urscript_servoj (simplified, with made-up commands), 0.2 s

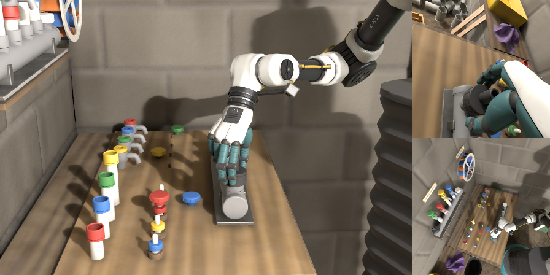R joints -17 43 124 52 -64 -18, 351 -292 117, 0 -1 -100, 78 63 -1, 59, tips 15 9 124, 24 84 125, 7 84 125, -10 41 65, -21 39 59. Torso joints 447. Base. Camera 831 610 552, -39 -86 -33, -91 42 0
servoj([-0.2912, 0.7537, 2.1685, 0.9026, -1.1171, -0.3123])
rq_move(97)
set_thumb([0.015, 0.009, 0.124])
set_index([0.024, 0.084, 0.125])
set_middle([0.007, 0.084, 0.125])
set_ring([-0.010, 0.041, 0.065])
set_little([-0.021, 0.039, 0.059])
set_torso([0.447])
set_base([0.000, 0.000, 0.0000])

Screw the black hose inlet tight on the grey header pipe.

servoj([-0.1420, 0.7829, 2.0422, 1.2471, -1.3111, -0.8091])
set_middle([0.007, 0.085, 0.125])
set_little([-0.022, 0.040, 0.058])
set_base([0.000, 0.000, -0.0002])
